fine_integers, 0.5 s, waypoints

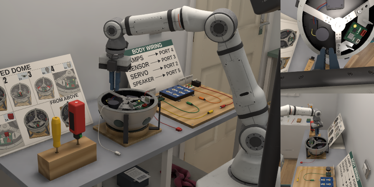R 534 241 203, 1 0 -100, -86 -50 -1, 8. Base. Camera -587 1224 795, 65 -65 -38, -70 -72 3
53384,24100,20260,-27186,15591,-62,803,0,0,0

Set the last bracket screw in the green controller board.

49441,12629,20141,-23803,20491,-58,7,12,0,0
